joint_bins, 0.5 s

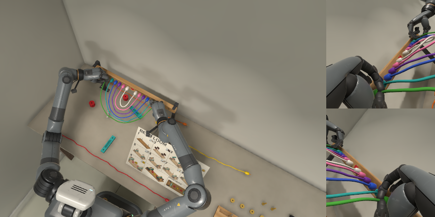R joints 110 65 -102 98 -140 8 -102, 664 -5 265, 48 43 -77, 61 47 64, 0, tips 18 38 107, 24 49 109, 6 45 63, -14 43 57. L joints 41 43 12 83 90 -76 -43, 686 303 267, 42 -45 -79, -44 66 -61, 0, tips 17 -36 108, 24 -49 109, 6 -45 63, -14 -43 57. Torso joints 550. Base. Camera 93 -249 1465, 43 14 -89, 43 -90 7

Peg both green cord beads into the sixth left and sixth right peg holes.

133 116 115 108 131 114 131 1 128 128 128 128 128 128 128 128 128 128 128 128 142 125 121 103 126 129 115 0 128 128 128 128 128 128 128 128 128 128 128 128 128 128 128 128
